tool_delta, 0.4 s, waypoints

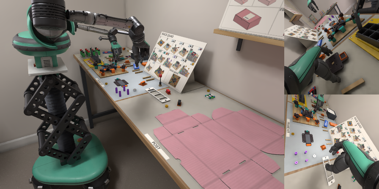R -21 308 932, 1 100 1, 20 -1 98, 44, tips 15 17 124, 23 76 126, 6 76 125, -10 40 66, -21 39 60. L -225 472 1551, 9 99 -15, -39 17 91, 90, tips 15 7 124, 24 -99 126, 6 -98 125, -9 -40 66, -22 -39 59. Base. Camera 494, 0 47 88, 100 1 0

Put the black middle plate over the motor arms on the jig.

R500500500500500500501t500500500r500500499l500500500 L500494506484502500497t500496500i500500500m500500500r500500500l500500500 B500500500
